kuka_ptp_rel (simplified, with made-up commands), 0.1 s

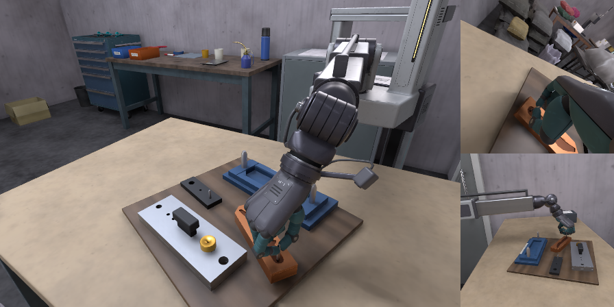R joints -23 91 272 -18 -65 38, 834 294 49, -9 2 -100, 98 -19 -10, 0, tips 18 38 104, 19 55 103, 7 33 76, -8 29 69, -17 31 61. Torso joints 687. Base. Camera 1094 479 407, -58 -66 -48, -74 67 -3

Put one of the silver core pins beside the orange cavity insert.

PTP_REL {A1 0.04, A2 -0.13, A3 -0.1, A4 0.08, A5 0.21, A6 -0.25}
